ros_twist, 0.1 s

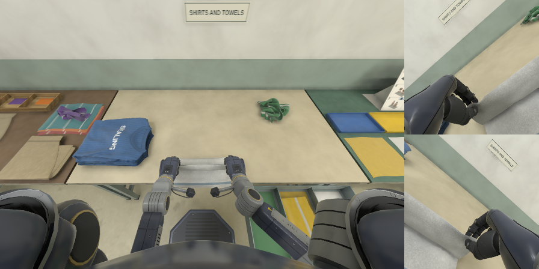R 360 -123 897, 38 1 -92, 92 6 38, 1, tips 16 40 123, 22 56 125, 4 57 126, -13 50 122, -28 52 109. L 357 119 898, 38 -1 -93, -92 4 -38, 1, tips 14 -38 124, 21 -54 126, 4 -54 126, -13 -47 122, -28 -49 109. Base. Head 0 54. Camera 104 0 1515, 58 0 -81, 0 -100 0

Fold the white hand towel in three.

right_twist: {linear: {x: -0.096, y: -0.004, z: -0.068}, angular: {x: 0.06, y: -0.27, z: 0.01}}
right_gripper: {position: 0.000}
right_thumb: {thumb_x: 0.000, thumb_y: 0.000, thumb_z: 0.000}
right_index: {index_x: 0.000, index_y: 0.000, index_z: 0.000}
right_middle: {middle_x: 0.000, middle_y: 0.000, middle_z: 0.000}
right_ring: {ring_x: 0.000, ring_y: 0.000, ring_z: 0.000}
right_little: {little_x: 0.000, little_y: 0.000, little_z: 0.000}
left_twist: {linear: {x: -0.094, y: -0.008, z: -0.058}, angular: {x: 0.03, y: -0.37, z: 0.05}}
left_gripper: {position: 0.000}
left_thumb: {thumb_x: 0.000, thumb_y: 0.000, thumb_z: 0.000}
left_index: {index_x: 0.000, index_y: 0.000, index_z: 0.000}
left_middle: {middle_x: 0.000, middle_y: 0.000, middle_z: 0.000}
left_ring: {ring_x: 0.000, ring_y: 0.000, ring_z: 0.000}
left_little: {little_x: 0.000, little_y: 0.000, little_z: 0.000}
cmd_vel: {linear: {x: 0.000, y: 0.000}, angular: {z: 0.00}}
head: {pan: 0.00, tilt: 0.00}
